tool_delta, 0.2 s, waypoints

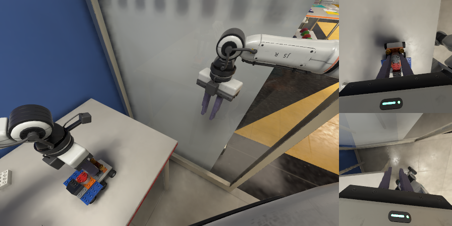R 152 384 354, -1 100 0, 70 0 -71, 28. L -278 469 172, 1 100 1, 89 0 -45, 31. Base. Head -15 47. Camera 562, 0 73 68, 100 0 0

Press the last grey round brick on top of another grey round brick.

R500499500500500500500 L498500505500499500469 B500500500 E501500
